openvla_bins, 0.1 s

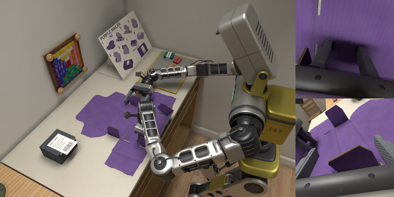R -74 20 1359, -50 75 -43, -79 -20 58, 110. L -23 186 1245, -6 70 71, 43 -62 65, 49. Base. Camera 1010, 0 -72 -69

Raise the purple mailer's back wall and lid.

131 129 127 128 129 127 255 128 128 128 128 128 128 116 128 128 128
